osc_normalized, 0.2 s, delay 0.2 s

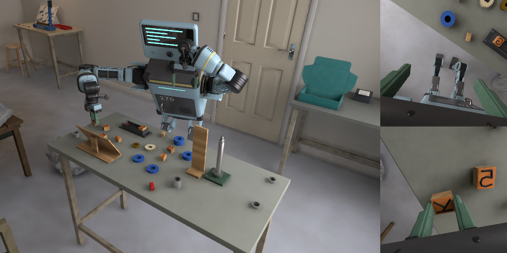R 434 -396 39, -1 0 -100, 51 86 0, 33. L 346 118 299, 0 0 -100, 0 -100 0, 110. Base. Camera 1761 461 858, -85 -18 -49, -23 97 5

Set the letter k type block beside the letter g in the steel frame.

[-0.016, 0.152, 0.201, 0.001, -0.004, -0.288, 0.60, 0.000, 0.000, 0.000, 0.000, 0.000, 0.000, -1.00, 0.000, 0.000, 0.000]
